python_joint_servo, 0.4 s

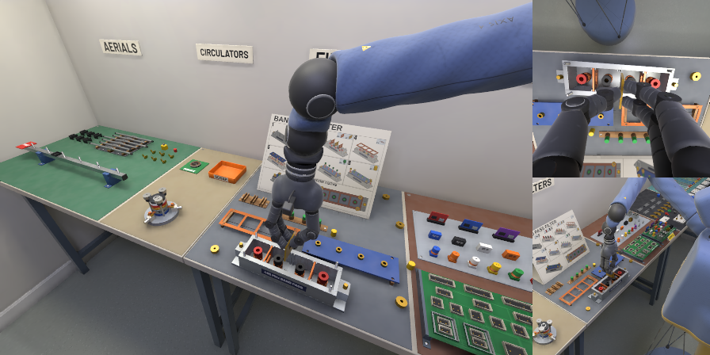R joints 117 14 -101 122 -68 25 115, 522 95 130, -11 3 -99, 10 99 2, 0, tips 0 -11 177, 15 11 178, -15 10 179. Torso joints 595. Camera 139 25 577, 78 27 -57, 32 -95 0
arm.servo_j([2.042, 0.246, -1.771, 2.124, -1.193, 0.435, 2.015])
arm.gripper.move(0.000)
arm.move_thumb(0.000, -0.011, 0.177)
arm.move_index(0.015, 0.011, 0.178)
arm.move_middle(-0.015, 0.010, 0.179)
torso.move(0.595)

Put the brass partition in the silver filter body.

arm.servo_j([2.023, 0.247, -1.777, 2.135, -1.190, 0.429, 2.021])
arm.move_thumb(0.000, -0.001, 0.172)
arm.move_index(0.015, 0.004, 0.175)
arm.move_middle(-0.015, 0.001, 0.175)
